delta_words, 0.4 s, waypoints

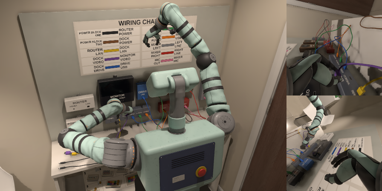R 53 301 1119, 13 84 52, -98 19 -6, 31, tips 13 17 105, 17 61 105, 4 61 105. L -102 743 1106, -24 77 60, -91 3 -41, 7, tips 12 -26 104, 14 -53 106, 6 -38 52. Base. Camera 921, 0 48 88, 100 -1 0

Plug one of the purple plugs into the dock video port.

R right 0t500499499i500500500 L right 7 down 31 away 15 tipaway 1 ccw 1 tipright 2 close 7t504477491i503524489m500500500
